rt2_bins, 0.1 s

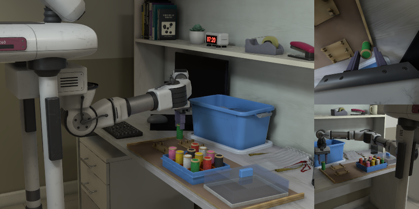R 811 300 76, 1 0 -100, 13 99 0, 40. Base. Camera -170 -1272 579, 47 86 -22, 88 -48 1

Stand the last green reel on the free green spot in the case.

0 128 128 128 128 128 128 171 128 128 128
